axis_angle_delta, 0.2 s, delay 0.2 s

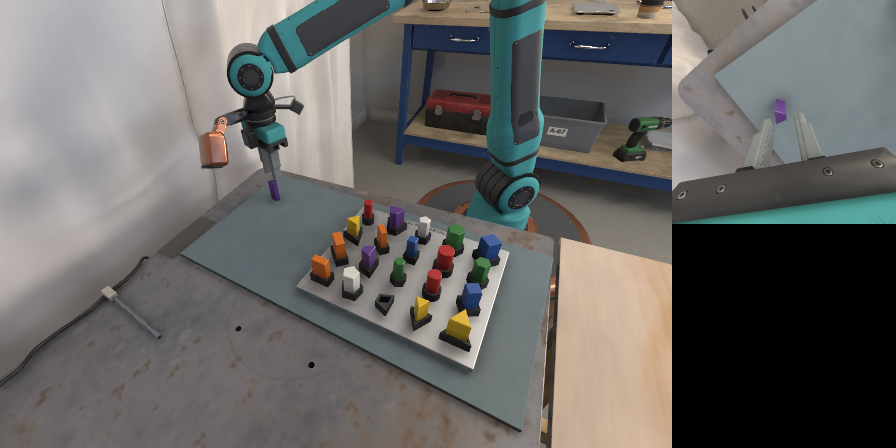R 585 -421 826, 0 1 -100, 21 98 1, 28. Camera 1021 135 1244, -58 -49 -65, -61 79 -6

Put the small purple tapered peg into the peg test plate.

position: 0.1 -0.5 -0.9; rotation: -0.08 0.02 -1.00 8.0
